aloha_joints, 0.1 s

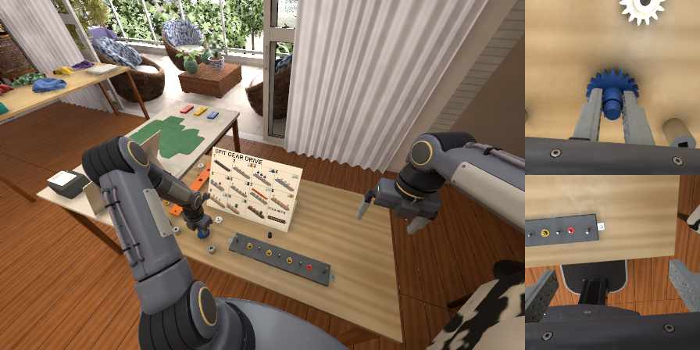R joints -14 13 5 97 -21 78 25, 412 -169 1159, 0 0 -100, 0 -100 0, 110. L joints 39 42 1 106 -41 25 -8, 368 426 815, 0 0 -100, -10 -99 0, 19. Torso joints 582. Base. Camera 49 30 1598, 66 24 -71, 35 -94 0
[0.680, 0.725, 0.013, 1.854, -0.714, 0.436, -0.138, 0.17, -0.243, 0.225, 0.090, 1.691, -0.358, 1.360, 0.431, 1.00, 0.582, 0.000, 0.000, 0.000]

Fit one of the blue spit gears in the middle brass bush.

[0.664, 0.654, 0.046, 1.897, -0.681, 0.484, -0.143, 0.00, -0.243, 0.225, 0.090, 1.691, -0.358, 1.360, 0.431, 1.00, 0.582, 0.000, 0.000, 0.000]
